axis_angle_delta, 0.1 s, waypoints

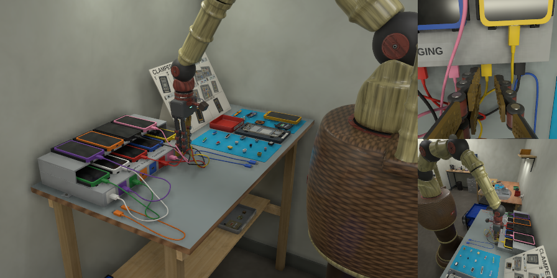R 685 -111 53, 0 -1 -100, -1 -100 0, 20. Base. Camera -38 994 662, 45 -80 -40, -87 -50 1

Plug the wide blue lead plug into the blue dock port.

position: -0.7 -0.3 3.3; rotation: -0.06 0.96 -0.27 0.1
base: 0.0 0.0 0.0
